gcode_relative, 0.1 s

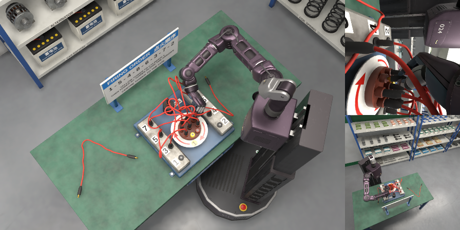R 340 -17 140, 3 73 -69, -97 18 15, 0, tips 7 30 104, 14 49 105, 6 38 53, -8 36 47, -18 36 43. Base. Camera 252 637 1744, 11 -36 -93, -95 -32 1

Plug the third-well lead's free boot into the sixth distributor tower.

G91 G1 X0.0 Y0.0 Z0.0 A-0.5 B-0.9 C0.0 S0.0
M100 (thumb) -0.2 1.4 -0.3
M100 (index) 0.0 -1.4 -0.1
